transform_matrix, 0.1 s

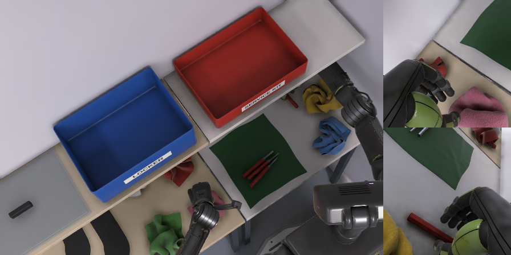R 576 -274 29, 0 1 -100, -4 100 1, 27, tips 15 26 124, 21 68 125, 4 68 125, -13 68 121, -28 70 109. L 395 219 111, 0 0 -100, -94 34 0, 23, tips 15 -28 124, 21 -66 126, 4 -66 125, -12 -66 122, -27 -68 110. Base. Camera -57 371 1932, 36 -13 -92, -55 -83 -10
right matrix: -0.999 -0.039 0.004 0.576 -0.039 0.999 0.007 -0.274 -0.004 0.007 -1.000 0.029; gripper: 0.027; thumb: 0.015 0.026 0.124; index: 0.021 0.068 0.125; middle: 0.004 0.068 0.125; ring: -0.013 0.068 0.121; little: -0.028 0.070 0.109
left matrix: -0.343 -0.939 0.003 0.395 -0.939 0.343 0.002 0.219 -0.002 -0.002 -1.000 0.111; gripper: 0.023; thumb: 0.015 -0.028 0.124; index: 0.021 -0.066 0.126; middle: 0.004 -0.066 0.125; ring: -0.012 -0.066 0.122; little: -0.027 -0.068 0.110
base: 0.000 0.000 0.000

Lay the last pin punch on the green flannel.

right matrix: -0.999 -0.038 0.004 0.576 -0.038 0.999 0.007 -0.274 -0.004 0.007 -1.000 0.024; ring: -0.013 0.069 0.121
left matrix: -0.341 -0.940 0.003 0.395 -0.940 0.341 0.002 0.219 -0.003 -0.002 -1.000 0.111; gripper: 0.024; thumb: 0.015 -0.027 0.124; index: 0.021 -0.067 0.126; ring: -0.012 -0.067 0.122
